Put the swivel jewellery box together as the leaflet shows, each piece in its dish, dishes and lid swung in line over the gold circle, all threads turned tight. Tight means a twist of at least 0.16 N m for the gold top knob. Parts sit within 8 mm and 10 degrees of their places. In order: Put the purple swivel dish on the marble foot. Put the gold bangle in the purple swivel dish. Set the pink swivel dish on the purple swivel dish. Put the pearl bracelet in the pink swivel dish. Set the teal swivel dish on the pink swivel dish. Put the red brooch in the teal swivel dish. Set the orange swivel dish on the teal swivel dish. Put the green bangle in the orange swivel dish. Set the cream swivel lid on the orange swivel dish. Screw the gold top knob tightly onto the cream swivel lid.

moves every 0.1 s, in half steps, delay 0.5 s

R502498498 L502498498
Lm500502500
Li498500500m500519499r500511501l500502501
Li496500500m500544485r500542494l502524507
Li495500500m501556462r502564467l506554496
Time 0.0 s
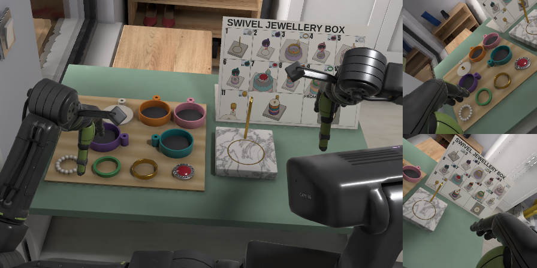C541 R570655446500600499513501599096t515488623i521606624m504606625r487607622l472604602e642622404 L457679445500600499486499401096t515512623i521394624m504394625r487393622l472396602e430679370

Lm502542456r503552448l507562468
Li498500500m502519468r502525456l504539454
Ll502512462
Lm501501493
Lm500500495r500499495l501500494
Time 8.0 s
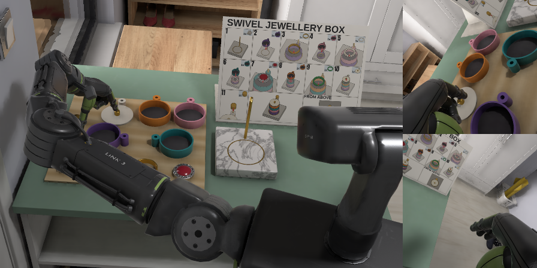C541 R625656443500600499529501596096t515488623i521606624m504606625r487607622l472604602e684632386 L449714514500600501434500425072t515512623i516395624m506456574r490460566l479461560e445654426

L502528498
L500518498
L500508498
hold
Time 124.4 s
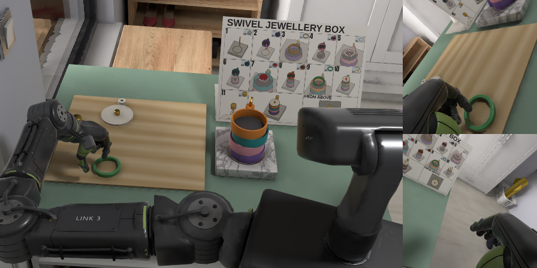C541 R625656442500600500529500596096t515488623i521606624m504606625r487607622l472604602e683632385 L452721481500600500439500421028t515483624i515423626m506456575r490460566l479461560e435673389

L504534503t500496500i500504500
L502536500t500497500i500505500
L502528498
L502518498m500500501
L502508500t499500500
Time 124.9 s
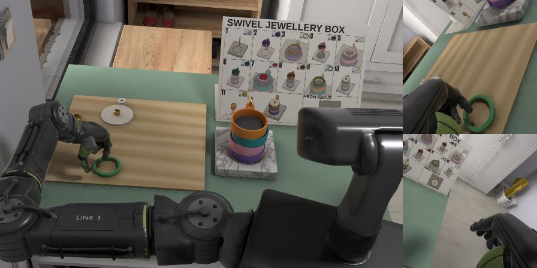C541 R625656442500600500529500596096t515488623i521606624m504606625r487607622l472604602e683632385 L452723482500600500439500421021t515479624i515428626m506456575r490460566l479461560e435673389

Lt500495499i500506498m500500499l500500499
Lt500491498i501509497m500500497r500500497l500500497
Li501509497
Li501505499m500500497r500500497l501500497
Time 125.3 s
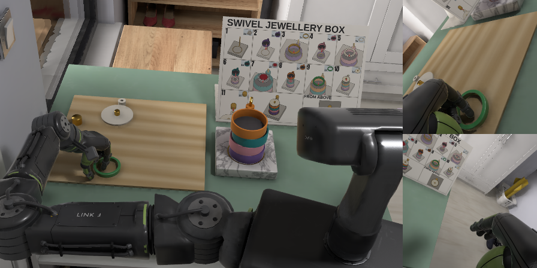C541 R625656442500600500529500596096t515488623i521606624m504606625r487607622l472604602e683632385 L452730482500600500439500421015t515475624i515433626m506456574r490460566l479461560e435673390

Lm500500497r500500497l501500497
Lt500498500i500502500m500500497r500500497
Lt500498500i500502500m500500497r500500497l500500498
Lt500497500i500502500m500500497r500500497l500500498
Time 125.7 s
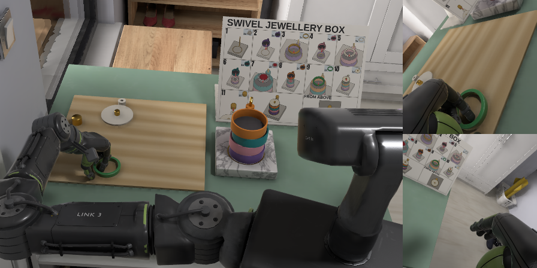C541 R625656442500600500529500596096t515488623i521606624m504606625r487607622l472604602e683632385 L452731482500600500439500421006t515470623i516441624m506457572r490460564l479461558e435673390

Li500502500m500500497l500500498
Lt500497500i500503500m500500497r500499498l500499498
Lt500497499m500500497
L502498500t500496499i500503499m500499498
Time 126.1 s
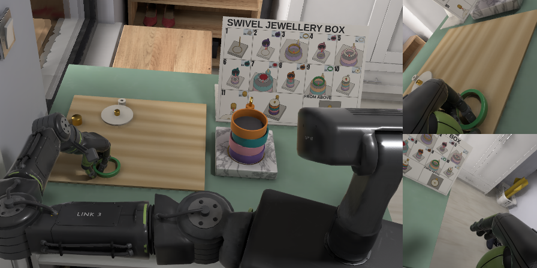C541 R625656442500600500529500596096t515488623i521606624m504606625r487607622l472604602e683632385 L452731482500600500439500421001t515467623i517444623m507456569r491460561l479461555e435673391

Li501504499m500499498r499499499l500499499
L502496500m500499499
Lr499499499l500499499
Lt500495499r500498499
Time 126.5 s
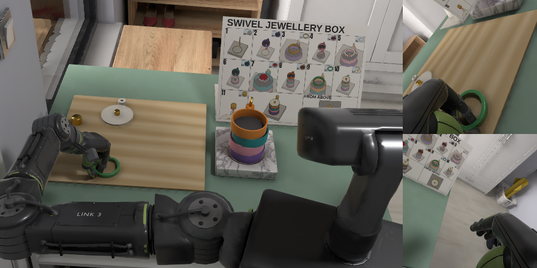C541 R625656442500600500529500596096t515488623i521606624m504606625r487607622l472604602e683632385 L452731482500600500439500421000t515465623i517446624m507456565r491460558l479460552e435673391

Lt501495499
hold
Li500504499
hold
L500490498
L500480498i501505498
L508468500t501495499
L516456501
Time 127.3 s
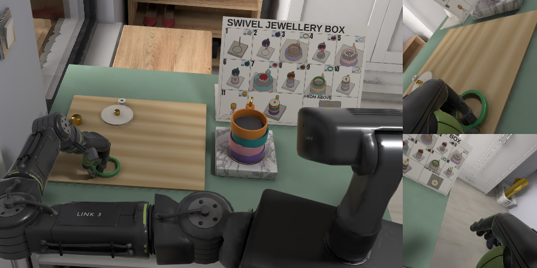C541 R625656442500600500529500596096t515488623i521606624m504606625r487607622l472604602e683632385 L452731482500600500439500421000t516464623i517447624m507455563r490457556l478459551e435673391

L534446504500498500500t500495499
L557436509498496502500
L577434513498492502500i501506498
L589440513498490502500
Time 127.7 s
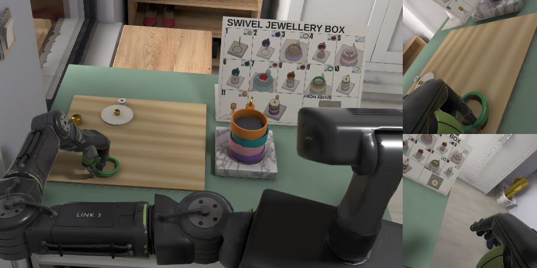C541 R625656442500600500529500596096t515488623i521606624m504606625r487607622l472604602e683632385 L452728482500600500439500421000t516464623i517447624m507455563r490457556l478459551e435673390

L595444514495486503500
L597448514493482503500
L599452515493480503500
L601454517493476503500
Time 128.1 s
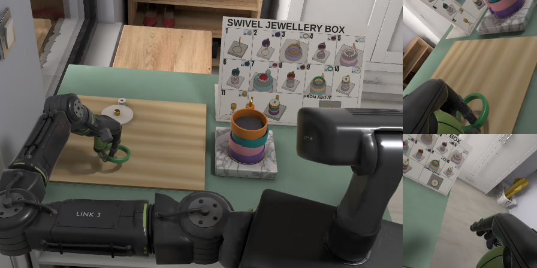C541 R625656442500600500529500596096t515488623i521606624m504606625r487607622l472604602e683632385 L462716484500600500441499420000t515463623i517446624m507455563r490457556l478459551e435671391

L603458516491472502500
L603460516491470502500
L601462515491470502500e548474599
L603464516491472502500e560464601
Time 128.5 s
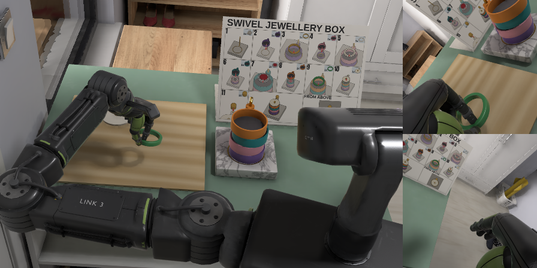C541 R625656442500600500529500596096t515488623i521606624m504606625r487607622l472604602e683632385 L482704487497600496450495413000t515463623i517446624m507455563r490457556l478459551e436668401

L605466516491474502500e569460597
L605470514492478500500
L603474514494482499500
L601478513496484499500
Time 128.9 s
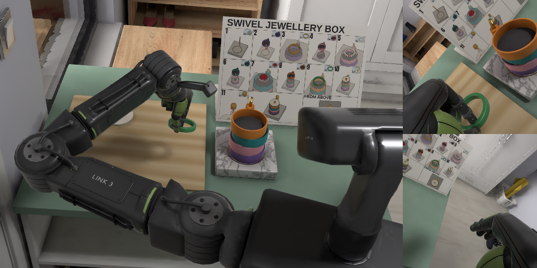C541 R625656442500600499529500596096t515488623i521606624m504606625r487607622l472604602e683632385 L504696490496599489470488405000t515463623i517446624m507455563r490457556l478459551e441665421

L588486511498488502500
L572496508498492500500
L546508505
L520518500500498500500
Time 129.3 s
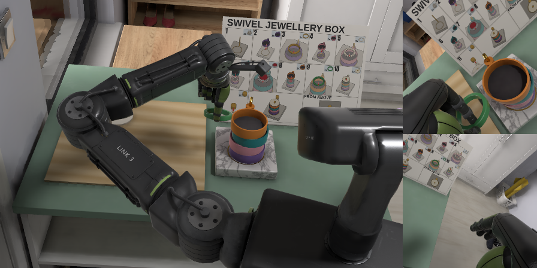C541 R625656443500600499529501596096t515488623i521606624m504606625r487607622l472604602e683632386 L527689494498598482488482402000t515463623i517446624m507455563r490457556l478459551e456656442

L507516497
hold
hold
hold
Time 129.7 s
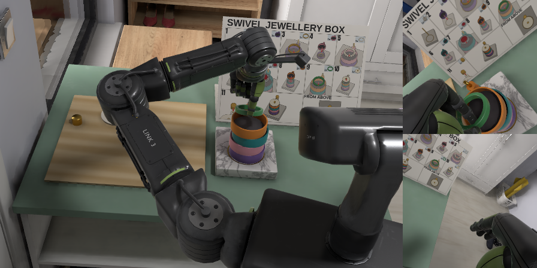C541 R625656443500600499529501596096t515488623i521606624m504606625r487607622l472604602e683632386 L545688496499598479496479402000t515463623i517446624m507455563r490457556l478459551e473652455

hold
hold
L498498498
L496498497
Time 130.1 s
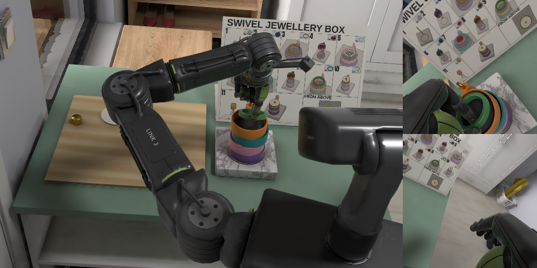C541 R625656442500600499529501596096t515488623i521606624m504606625r487607622l472604602e683632385 L547691496499598479497479402000t515463623i517446624m507455563r490457556l478459551e475653456

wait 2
L500512502e500500500
L498528508e496506499
L499530506
L498526500
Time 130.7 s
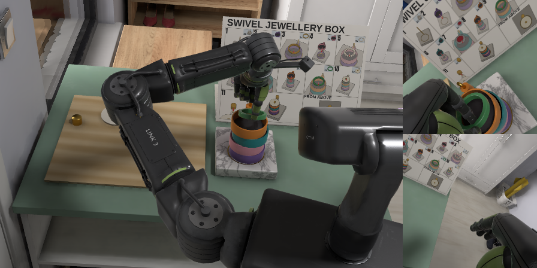C541 R625656443500600499529501596096t515488623i521606624m504606625r487607622l472604602e683632385 L546691496499598479497479402000t515463623i517446624m507455563r490457556l478459551e475653456

L499522496
L501516496
L500508498t502495499
hold
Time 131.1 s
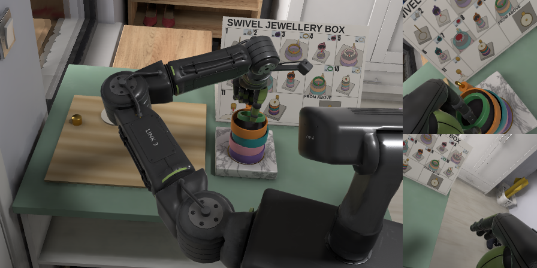C541 R625656442500600500529501596096t515488623i521606624m504606625r487607622l472604602e683632385 L546694497499598479496479402000t515463623i517446624m507455563r490457556l478459551e474653456

hold
hold
L501500496500492500500
L503500496500486500500
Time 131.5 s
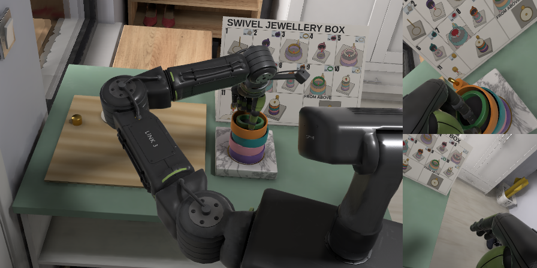C541 R625656443500600499529501596096t515488623i521606624m504606625r487607622l472604602e683632385 L546699498499598479496479402000t515463623i517447624m507455563r490457556l478459551e474656456

L505498497500484500500
L507498497500484500500
hold
hold
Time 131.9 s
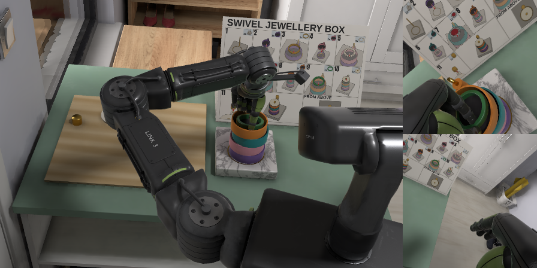C541 R625656443500600499529501596096t515488623i521606624m504606625r487607622l472604602e683632385 L546700498499598479496479402000t516463624i517446624m507455563r490457556l478459551e474656456

hold
Lt501497499i500505498
L500498498t500499500i500502500
L500496500t500501500i500499500
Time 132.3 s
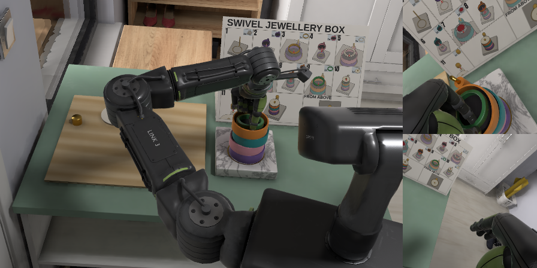C541 R625656443500600499529501596096t515488623i521606624m504606625r487607622l472604602e683632385 L547700498502598479508479403000t516463624i517446624m507455563r490457556l478459551e476655457

L500494502t500503500i500497500
L499490504t500505500i500495500
L499484504t500508500i499490500m500501505r500500503l500500503
L500480502t500506501m500501504r500501504l500501503
